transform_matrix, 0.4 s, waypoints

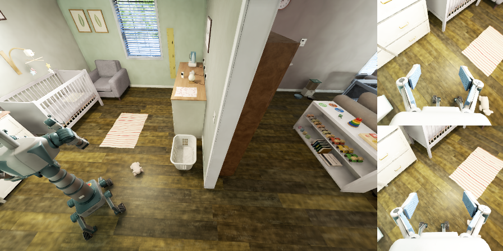R 526 -141 244, 71 1 -70, 0 -100 -2, 96. L 528 157 240, 71 0 -71, 1 -100 1, 85. Base. Camera -1150 -468 1233, 53 -49 -69, -67 -74 1
right matrix: 0.702 0.002 0.712 0.526 -0.010 -1.000 0.012 -0.141 0.712 -0.015 -0.702 0.244; gripper: 0.096
left matrix: 0.708 0.007 0.707 0.528 0.010 -1.000 0.000 0.157 0.707 0.007 -0.708 0.240; gripper: 0.085
base: 0.000 0.000 0.000

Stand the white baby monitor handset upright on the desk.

right matrix: 0.702 0.001 0.712 0.526 -0.011 -1.000 0.012 -0.142 0.712 -0.016 -0.702 0.244
left matrix: 0.707 0.006 0.707 0.528 0.008 -1.000 0.000 0.156 0.707 0.006 -0.707 0.240
base: 0.128 0.023 -0.203
